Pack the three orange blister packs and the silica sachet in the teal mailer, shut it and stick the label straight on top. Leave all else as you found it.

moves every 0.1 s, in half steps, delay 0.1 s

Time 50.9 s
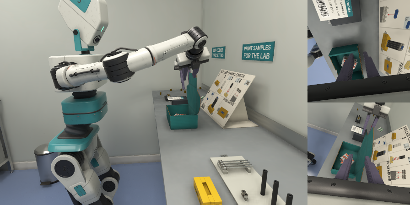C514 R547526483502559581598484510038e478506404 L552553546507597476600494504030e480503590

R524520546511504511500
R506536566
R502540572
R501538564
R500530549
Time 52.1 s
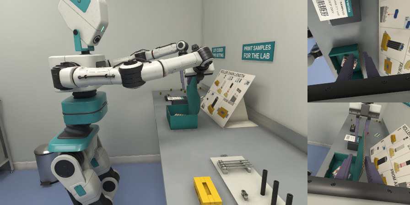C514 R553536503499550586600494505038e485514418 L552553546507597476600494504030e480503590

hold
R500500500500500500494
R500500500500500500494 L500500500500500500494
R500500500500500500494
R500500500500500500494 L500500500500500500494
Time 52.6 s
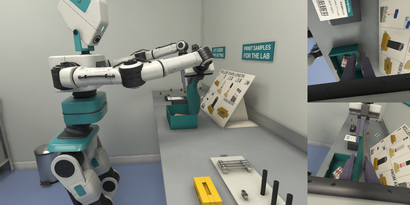C514 R553536503499550586600494505023e485514418 L552553546507597476600494504018e480503590

R500500500500500500494
R500500500500500500494 L500500500500500500496
R500500500500500500494
R500500500500500500495 L500500500500500500497
R500500500500500500497
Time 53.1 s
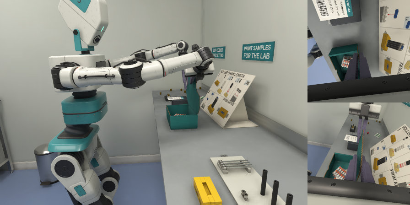C514 R553536503499550586600494505008e485514418 L552553546507597476600494504003e480503590

R500500500500500500497
hold
R500500500500500500497
hold
hold
R498500501501500497504
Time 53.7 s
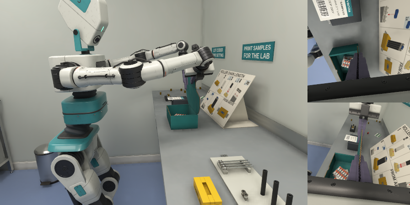C514 R553536503499550586600494505002e485514418 L552553546506597476600494504002e480503589

R496502500502500484500
R491502499502500467500
R487504499504500449500
R486506497504500437500
R486508497503498430500e454534430
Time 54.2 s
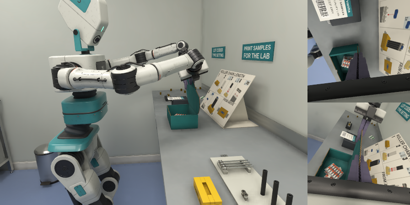C514 R551536503514547587594465503003e480517407 L553553546507597476600494504002e480503590

R489510498504498428500e456536442
R489512500504498426500
R491514499503498428500 L498500501498500501504
R493514498503498430500 L500500500
R496514500503498428500 L500500500
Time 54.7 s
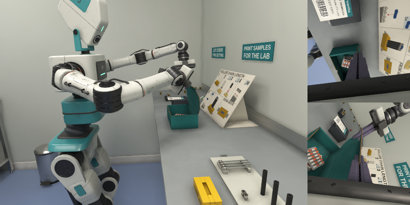C514 R548539503541522589544410502003e467532391 L552553546507597477600493504002e480503590

R496514501503500428500
R498514501503500430500
R500512500503500441500
R500508500502500456500
R500504500501500476500
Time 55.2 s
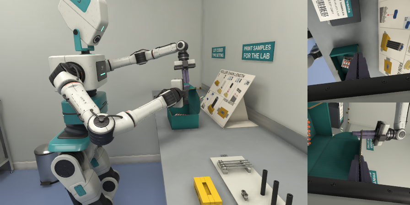C514 R547542503546495589489401500003e457559398 L553553546507597477600493504002e480503590

R500502500501500491500
R500500500
hold
R500500500499500498528
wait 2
R500500500502500499500
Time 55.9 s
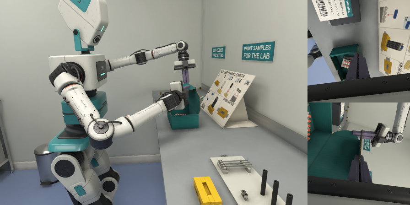C514 R548542503545493589485401500013e457561400 L552553546507597477600494504003e480503590

hold
hold
R500500500499500503500
R499496496498500518500
R496490489497500537500
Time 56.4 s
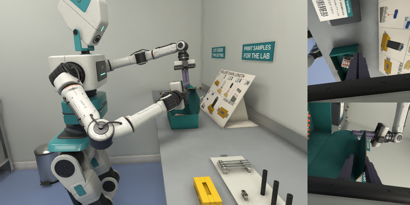C514 R548542503546493589486401499031e457561400 L552553546507597477600494504002e480503590

R493482477497498559500
R490476463498498574500
R487466443497500576500
R480460426496502574500
R483468423488504564500
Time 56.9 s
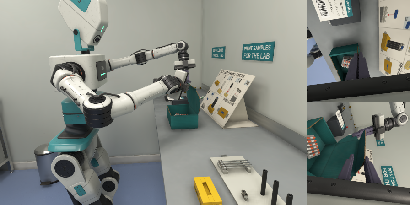C514 R545537494541520589540408502031e461535386 L552553546507597476600494504002e480503590

R496488429480506553500
R517518438462514553500
R536544443446522559500
R546554446436528561500
R546558446432532558500
